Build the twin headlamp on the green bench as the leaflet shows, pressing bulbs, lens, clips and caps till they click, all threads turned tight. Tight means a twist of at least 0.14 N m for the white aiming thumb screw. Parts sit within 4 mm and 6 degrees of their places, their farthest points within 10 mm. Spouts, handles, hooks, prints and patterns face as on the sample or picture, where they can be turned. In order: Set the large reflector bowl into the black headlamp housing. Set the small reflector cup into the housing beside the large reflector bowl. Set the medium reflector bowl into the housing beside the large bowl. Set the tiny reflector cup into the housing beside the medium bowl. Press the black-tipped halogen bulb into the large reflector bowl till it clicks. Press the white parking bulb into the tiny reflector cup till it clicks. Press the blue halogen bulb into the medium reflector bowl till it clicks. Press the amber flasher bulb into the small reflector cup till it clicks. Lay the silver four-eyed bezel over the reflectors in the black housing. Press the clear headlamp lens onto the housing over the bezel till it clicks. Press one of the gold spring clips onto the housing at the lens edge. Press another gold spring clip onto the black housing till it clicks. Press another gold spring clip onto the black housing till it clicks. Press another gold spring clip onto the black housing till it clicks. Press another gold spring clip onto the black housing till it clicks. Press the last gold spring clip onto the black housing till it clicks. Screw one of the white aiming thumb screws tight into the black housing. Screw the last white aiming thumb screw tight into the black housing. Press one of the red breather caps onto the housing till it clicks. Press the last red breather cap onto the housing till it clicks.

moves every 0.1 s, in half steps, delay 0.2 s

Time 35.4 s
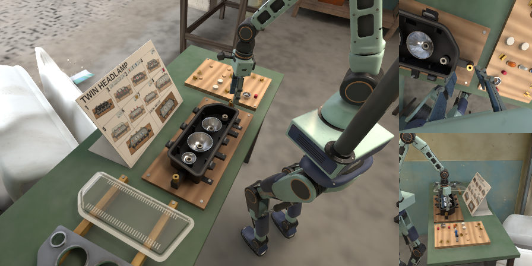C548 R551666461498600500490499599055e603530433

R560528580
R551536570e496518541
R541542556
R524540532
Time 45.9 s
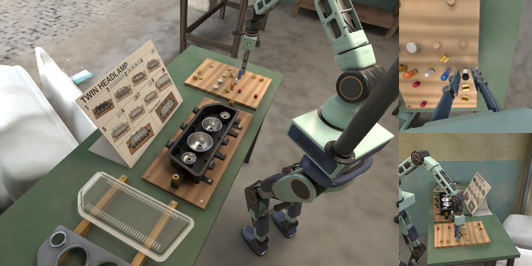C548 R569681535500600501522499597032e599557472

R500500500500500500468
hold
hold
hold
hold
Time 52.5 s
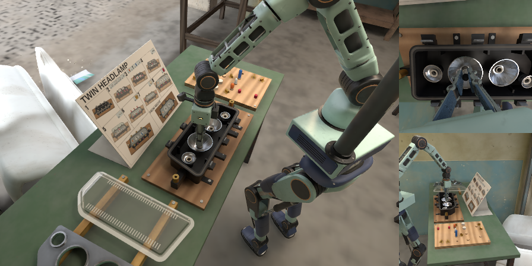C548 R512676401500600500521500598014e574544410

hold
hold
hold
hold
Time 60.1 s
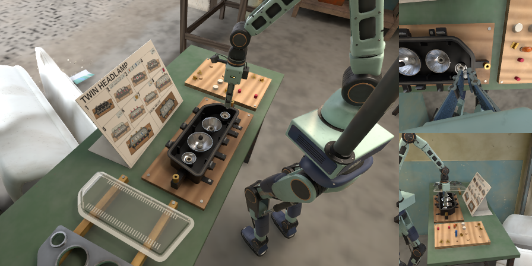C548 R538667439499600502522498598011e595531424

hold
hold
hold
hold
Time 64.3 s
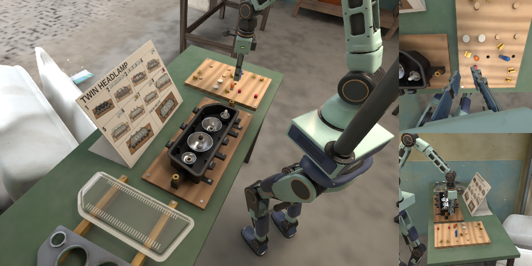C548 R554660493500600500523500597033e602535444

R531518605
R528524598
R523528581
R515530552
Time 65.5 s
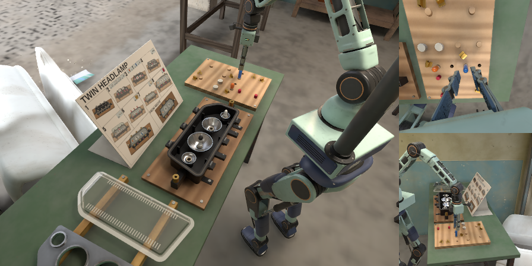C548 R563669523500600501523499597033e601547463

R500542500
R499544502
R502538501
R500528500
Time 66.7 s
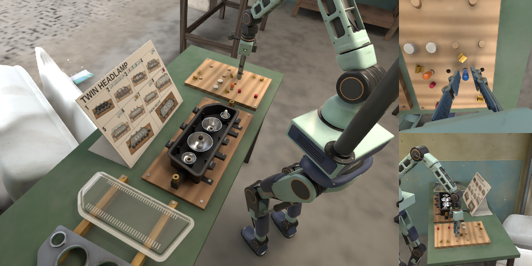C548 R564681523500600502524498597033e598552467

hold
hold
hold
hold
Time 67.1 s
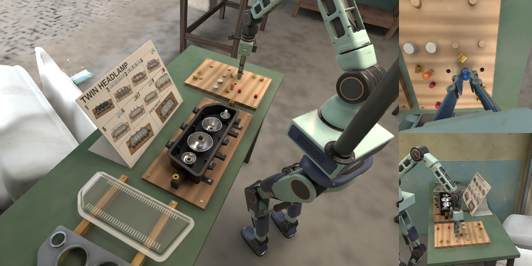C548 R564681523500600502524498597015e598552467

hold
hold
hold
R499476497
R496450492
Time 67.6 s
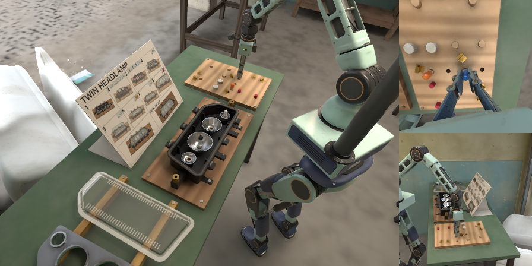C548 R564681523500600502524498597015e598552467

R486436467
R475440440
R467448417
R462458405
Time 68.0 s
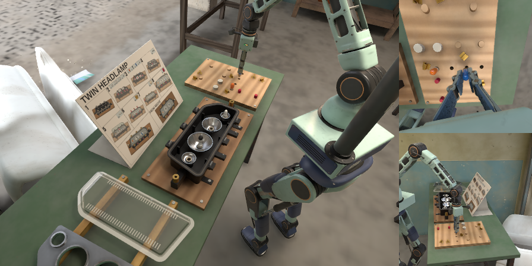C548 R561670517499600503524498597015e600544459

R462470401
R460476400
R459478397
R459482397
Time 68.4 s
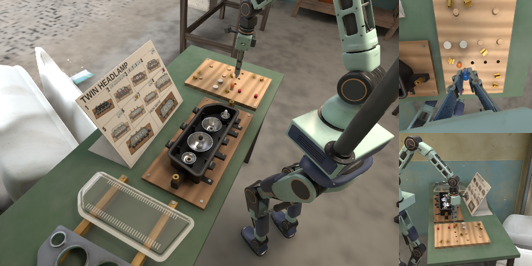C548 R552662496499600503524497597015e600536445

R459486397
R459490397
R457492397
R458494399
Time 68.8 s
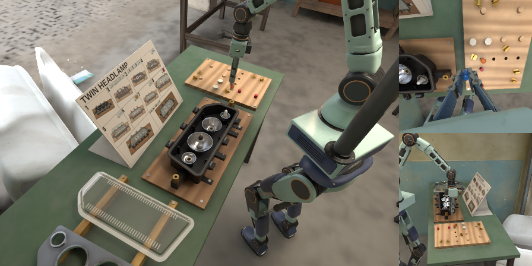C548 R543659473500600502524498597015e599532434

R459496397
R459500397
R458504399497500501500
R458510399
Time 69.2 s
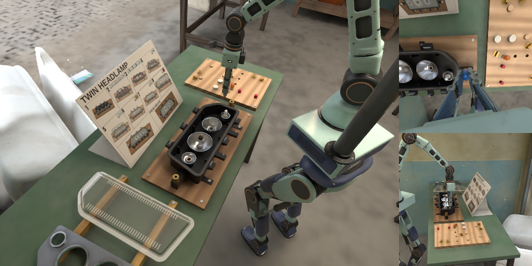C548 R535658453500600502524498597015e597531426

R459518402
R464528412e462514469
R475540442e461518477
R486548467
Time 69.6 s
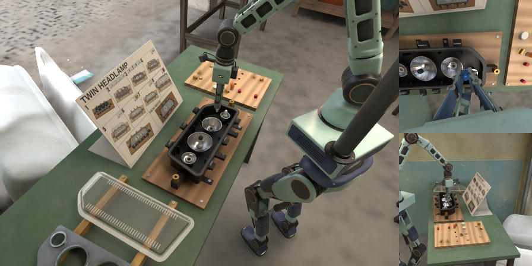C548 R526661432500600501524499597015e590533420

R496546488
R499536497
R499520502
hold
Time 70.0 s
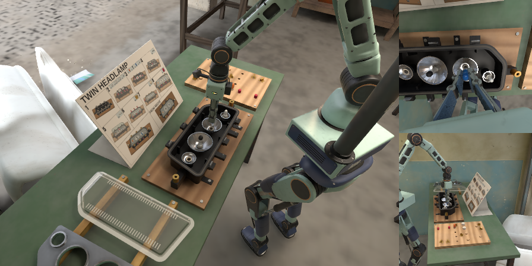C548 R524671425499600501524499597015e583537419

hold
hold
hold
R502502501501500498500
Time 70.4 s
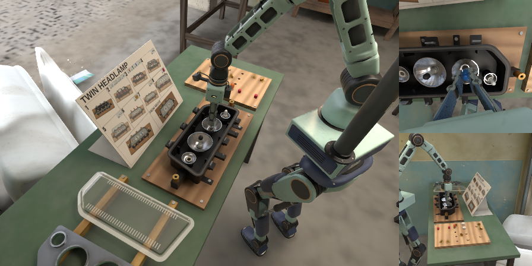C548 R523672425499600501524499597015e583537419

R503504499
R500508500499500497500
R500510500
R500512500
R500512500
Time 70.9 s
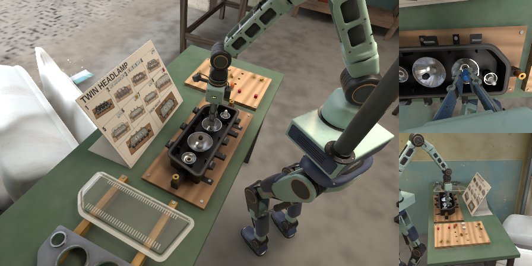C548 R524674425501600501524499597015e582538419

R500512500
R500512500
R500512500
R500516500
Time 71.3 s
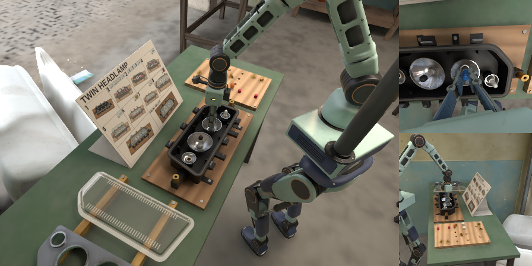C548 R524676425501600501524499597015e580539419

R500522500
R500526500
R501526498
hold
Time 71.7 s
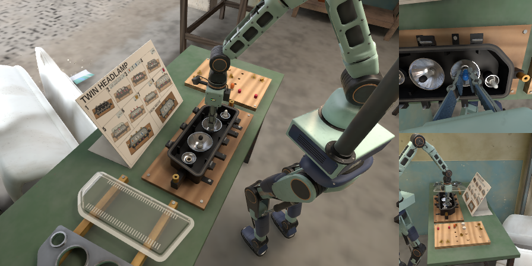C548 R524676425500600501524499597014e580540419

hold
R500514500
R501506498
R501502498
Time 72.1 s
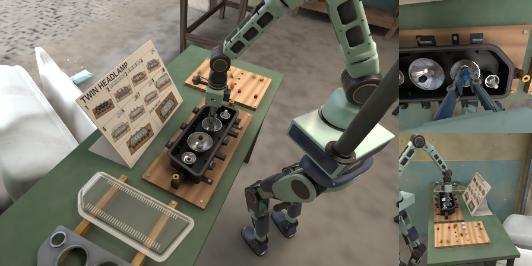C548 R524676425500600501524499597014e580540419

R501500498500500500510
hold
hold
hold
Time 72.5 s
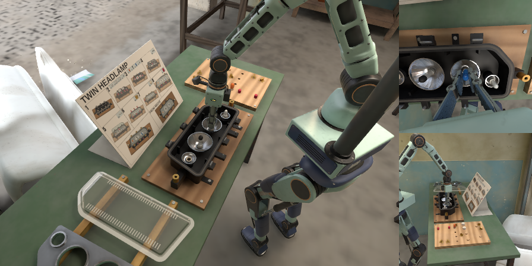C548 R524676425500600501524499597024e580539419

hold
hold
R500474500
R499450502
R504442506
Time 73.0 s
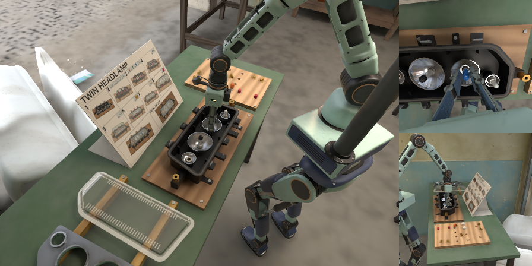C548 R524676425500600501524499597025e582538419

R507448515501498498500
R515460542501494498500
R524474568498492499500
R533486589498492499500
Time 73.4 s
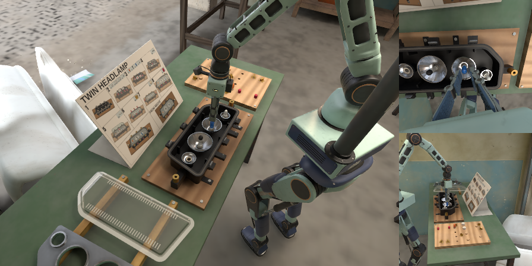C548 R525663429500600502522498598025e589533419

R537494597500490500510
R538500599500490500500
R537504603500490500500
R537506603500490500500
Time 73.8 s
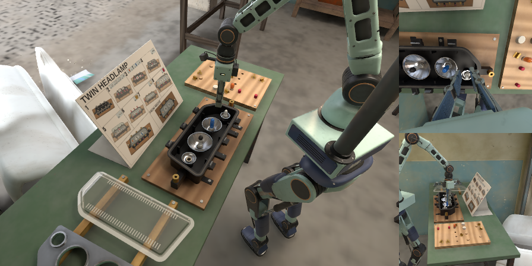C548 R532661447500600501516499599029e594532428

R537510601502490501500
R539512602503490499500
R535514600501490498500
R535518600500490500500
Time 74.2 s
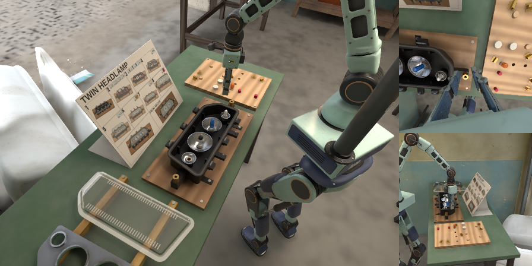C548 R540663469500600501508499600035e597534437

R536524599502490501500
R534530587502490501500
R527534572502492501500
R517532547502494501500
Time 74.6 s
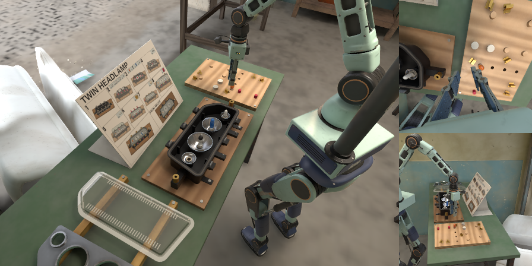C548 R548667491500600501501499600035e597539449

R506528524
R502516507
hold
hold
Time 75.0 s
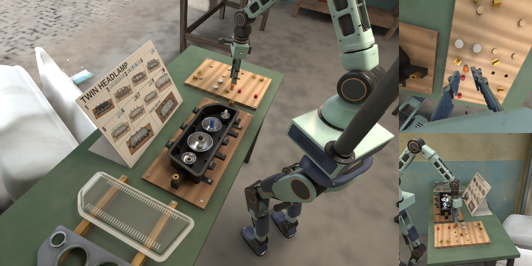C548 R551674500500600501497499600035e596543455

hold
hold
R501512498
R501526498
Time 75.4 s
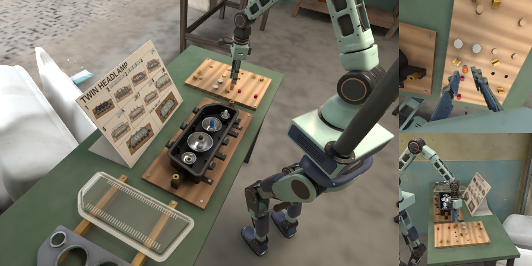C548 R552674500500600501497499600035e596543454

R501536498
R500538500
R500532500
R500524500
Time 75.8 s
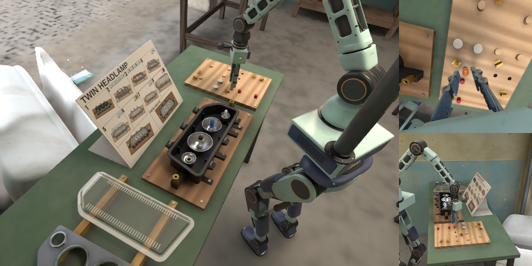C548 R552680499500600501497499600035e594546457

R500514500
R500506500
hold
R500500500500500500472
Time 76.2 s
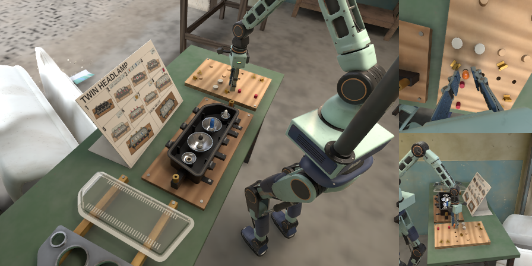C548 R552684499500600501497499600035e593548458

hold
hold
hold
hold
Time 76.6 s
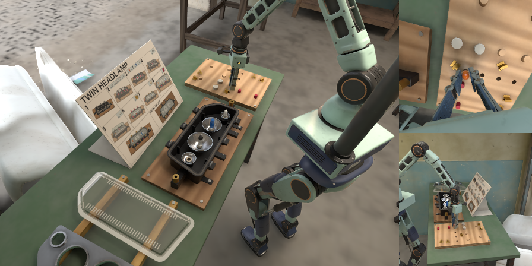C548 R552684499500600501497499600018e593548458

hold
hold
hold
R499478497
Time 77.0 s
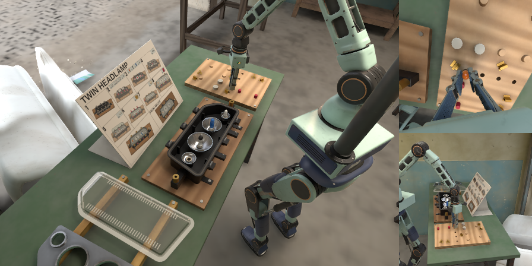C548 R552684499500600501497499600017e593548458

R496454492
R488440470
R477440447
R470448425
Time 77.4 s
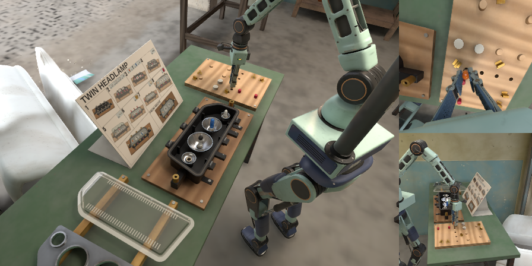C548 R550676497500600501497498600017e595543454

R465456415
R463462410
R460468406
R461472404
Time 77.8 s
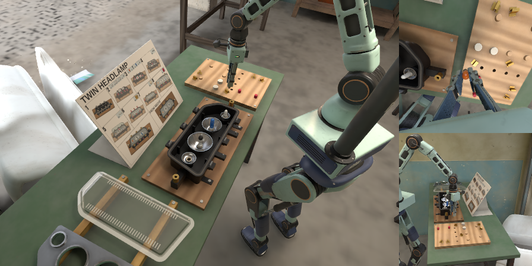C548 R542665476500600502497498600017e596536442

R461476404
R459478404
R459480404
R459482404
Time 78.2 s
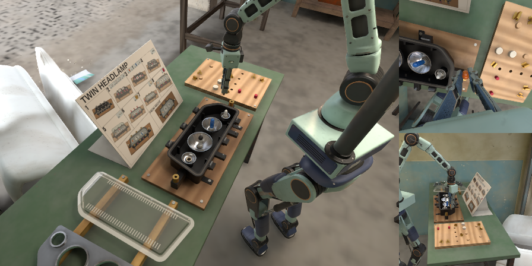C548 R534660458500600502497498600017e596532432

R459486404
R459488402
R459490402e482502461
R459492404497502501500
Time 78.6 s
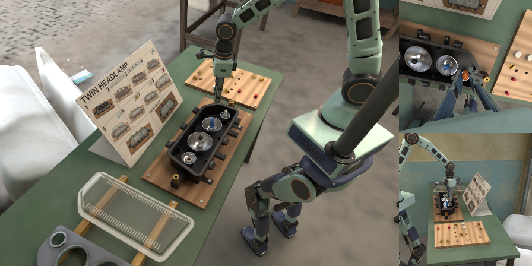C548 R526657437500600501497499600017e593532424

R459494404
R459498404
R458500401
R459506402
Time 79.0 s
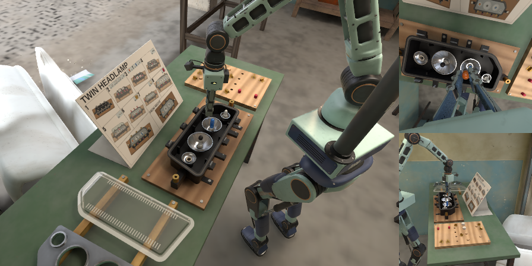C548 R515655413500600500498500600017e588534416

R459510404
R459518404
R461526409
R468540424
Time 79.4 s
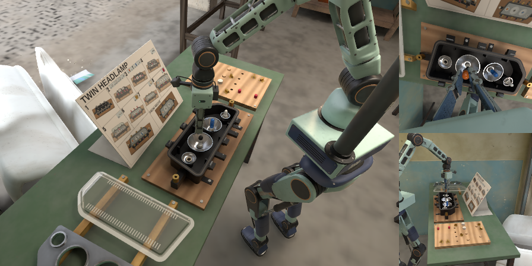C548 R508657394500600500498500600017e579539409

R477548442
R486544467
R494534487
R498518499
